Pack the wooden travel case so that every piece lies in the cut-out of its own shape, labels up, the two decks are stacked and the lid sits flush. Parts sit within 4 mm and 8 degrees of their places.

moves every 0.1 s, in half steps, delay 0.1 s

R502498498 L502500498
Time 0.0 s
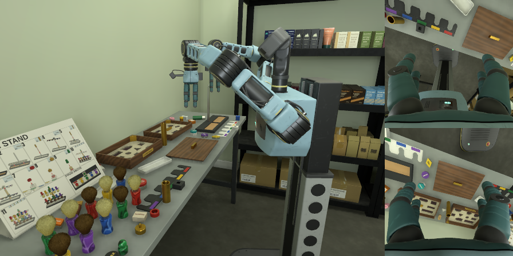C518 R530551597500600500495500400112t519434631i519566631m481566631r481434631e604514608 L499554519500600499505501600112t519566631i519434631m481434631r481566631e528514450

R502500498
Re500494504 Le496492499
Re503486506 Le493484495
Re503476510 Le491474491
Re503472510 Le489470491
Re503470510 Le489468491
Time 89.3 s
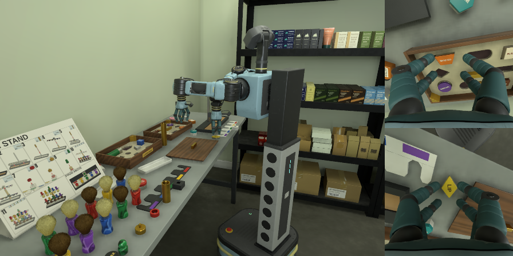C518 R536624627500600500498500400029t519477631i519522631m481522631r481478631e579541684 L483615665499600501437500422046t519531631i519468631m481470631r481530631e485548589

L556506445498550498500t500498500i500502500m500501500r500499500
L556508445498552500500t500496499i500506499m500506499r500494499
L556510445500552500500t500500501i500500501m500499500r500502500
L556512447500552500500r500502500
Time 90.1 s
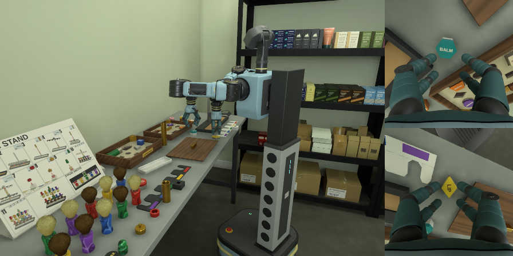C518 R536624627500600500499500400029t519477631i519522631m481522631r481478631e579541684 L498619650500600501408500462042t519529631i519471631m481472631r481529631e481549577

L520510481500516500500
hold
L506502497500504500500
L504500500
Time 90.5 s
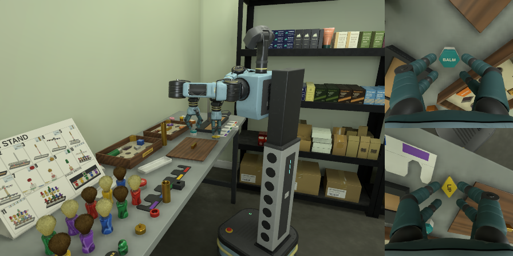C518 R536624627500600500498500400029t519477631i519522631m481522631r481478631e579541684 L501621647500600500404500471042t519529631i519471631m481471631r481529631e481549575

hold
hold
R504508500 L502508498
R504516500500502500500 L502518498e501504506
R504526500 L500528498e501504508
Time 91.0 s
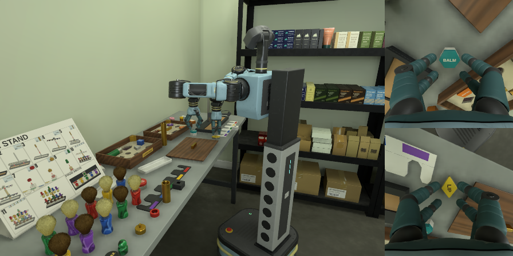C518 R536625627500600500498500400029t519477631i519522631m481522631r481478631e578542684 L501622647500600500404500471042t519529631i519471631m481471631r481529631e481550575

R504530500 L500532498500502500500e502508504
R502530500 L500530498
R502526500t500506500i500495500m500495500r500505500 L502528498t500495500i500506500m500504501r500496501
R502520500 L502520500
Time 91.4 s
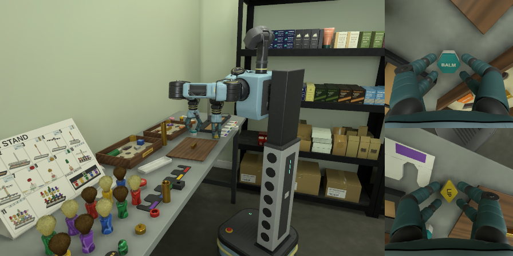C518 R536629627500600500498500400029t519477631i519522631m481522631r481478631e578544683 L500626647500600500404500472042t519529631i519471631m481471631r481529631e481551575

R502514500t500506500i500495500m500495500r500505500 L502514500t500495500m500505500r500495500
R504508500t500506500i500495500m500495500r500505500 L502508500t500494500i500506500m500506500r500494500
Rt500506500i500495500m500495500r500505500 Lt500494500i500506500m500506500r500494500
Rt500506500i500495500m500495500r500505500 Lt500494500i500506500m500506500r500494500
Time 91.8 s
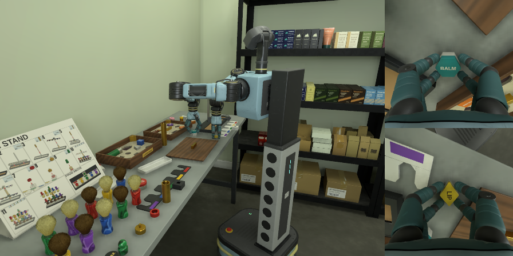C518 R536631627500600500498500400015t519485631i519516631m481516631r481484631e577545683 L500629647500600500404500472029t519522631i519477631m481477631r481524631e481552576

R502500500t500506500i500495500m500495500r500505500 Lt500497500i500503500m500506500r500494500
Rt500503499i500496499m500496499r500504499 Lt500497499i500505499m500504499r500496499
R502498500t500506497i500490496m500490496r500510496 L504496500t500493497i500511496m500510496r500490496
R502484500t500510495i500484493m500484493r500515493 L504480500t500490496i500516494m500515494r500485494
R502466500t500511495i500483492m500483492r500516493 L504456500t500492497i500513495m500512495r500488495
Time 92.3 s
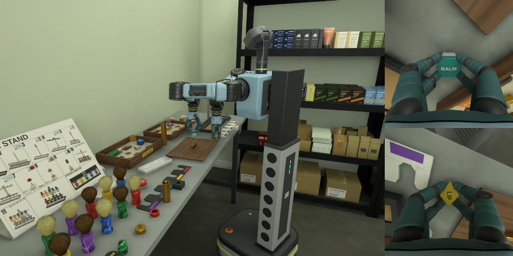C518 R536631627500600500498500400009t519489631i519514631m481514631r481487631e577545683 L500629646500600500404500472023t519519631i519480632m481479631r481520631e481552576

R502444500r500515493 L502426498m500512496r500489496
R504430500 L501406490500498502500
R504434500m500485493 L492410465500492500500t499492497i500514495m500513496r500487496
R504450500 L482428436498486500500t499491497i500516494m500515495r500486495
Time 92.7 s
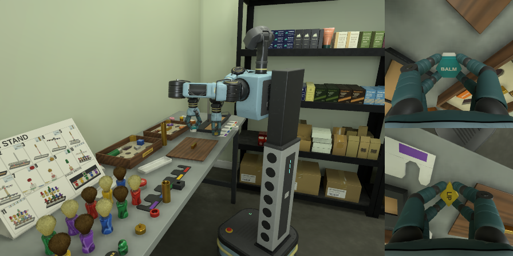C518 R536625627500600500498500400008t519489631i519513631m481513631r481487631e579542684 L500620646500600500404500471023t519519631i519480631m481480631r481520631e481549574

R502478500 L466448401498478500500t499489496i500517493m500516494r500484494
R502500500 L455464379498474500500
R502508500 L447472365500470500500i500517494e511498356
L441476362500468500500t500490497e524500348
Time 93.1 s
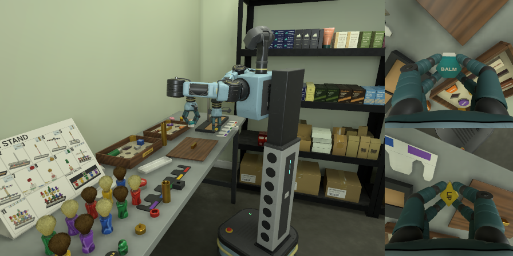C518 R536619627500600500498500400008t519489631i519513631m481513631r481487631e579539685 L496610634500600500407500463022t519519630i519481631m481480631r481520631e480545560

L435480363498466500500
L431482363498466500500
L425484368498466500500
L418488371498466500500
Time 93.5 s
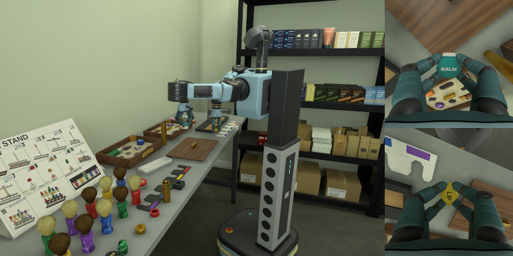C518 R536620627500600500498500400008t519489631i519513631m481513631r481487631e579539685 L484607610500600501416500445022t519519631i519481631m481480631r481520631e487547531

L410490374498466500500
L404492377498466500500
L401496381498466500500
L395498386498466500500
